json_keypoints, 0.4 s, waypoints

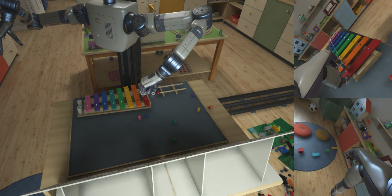R 535 -322 251, 0 0 -100, 100 0 0, 96, tips 15 -12 123, 21 106 124, 4 106 125, -13 107 122, -28 104 102. L 366 425 97, 11 -1 -99, -46 89 -6, 13, tips 15 -27 124, 15 -67 126, 6 -43 74, -10 -40 66, -21 -39 59. Base. Camera 1007 771 720, -66 -36 -66, -48 88 0
{"right": {"points": [535.4, -321.7, 371.5, 477.4, -321.7, 251.4, 593.4, -321.6, 251.5], "thumb": [15.0, -12.0, 123.1], "index": [21.1, 105.6, 124.2], "middle": [4.0, 106.3, 125.3], "ring": [-12.5, 106.7, 121.6], "little": [-28.1, 104.4, 102.2]}, "left": {"points": [353.4, 426.5, 216.5, 358.5, 440.1, 96.2, 373.7, 410.4, 98.1], "thumb": [15.2, -26.8, 124.4], "index": [15.0, -67.0, 125.9], "middle": [6.1, -43.3, 74.0], "ring": [-9.6, -40.3, 65.7], "little": [-21.5, -38.8, 59.2]}, "base": [0.0, 0.0, 0.000]}

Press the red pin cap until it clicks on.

{"right": {"points": [535.6, -321.3, 371.5, 477.6, -321.4, 251.5, 593.6, -321.4, 251.5]}, "left": {"points": [358.1, 444.5, 212.3, 353.9, 452.9, 91.5, 369.1, 423.5, 93.5], "thumb": [15.2, -26.9, 124.4], "index": [15.0, -67.1, 125.9], "middle": [5.7, -43.6, 73.5], "ring": [-9.6, -40.4, 65.6], "little": [-21.3, -38.8, 59.3]}, "base": [-0.1, 0.1, 0.000]}
